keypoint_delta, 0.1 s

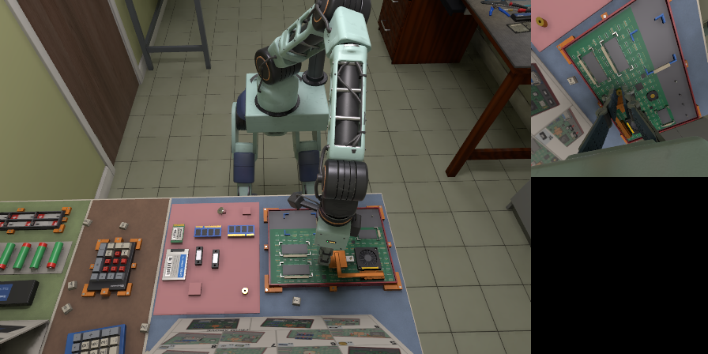R 123 748 337, 0 100 -2, 21 2 98, 12. Base. Camera 1648, -1 80 60, 100 2 0

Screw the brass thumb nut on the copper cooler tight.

R500500500496499485503500514 B500500500
